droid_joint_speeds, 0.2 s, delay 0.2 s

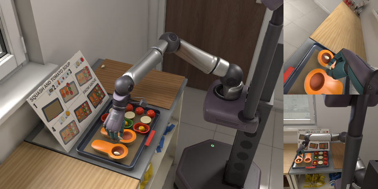R joints -12 64 72 70 -54 55 -11, 448 488 82, -1 -14 -99, 9 99 -14, 4, tips 15 32 125, 16 58 126, 6 43 71, -10 40 63, -21 40 57. Torso joints 557. Base. Camera 33 1331 1080, 27 -73 -63, -93 -36 1

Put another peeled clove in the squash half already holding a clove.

[-0.01, 0.01, -0.01, -0.01, 0.00, -0.01, 0.00, 1.00, 0.000, 0.000, 0.000, 0.000, 0.000, 0.000, 0.000, 0.000, 0.000, 0.000, 0.000, 0.000, 0.000, 0.000, 0.000, 0.000, 0.000, 0.000, 0.00]
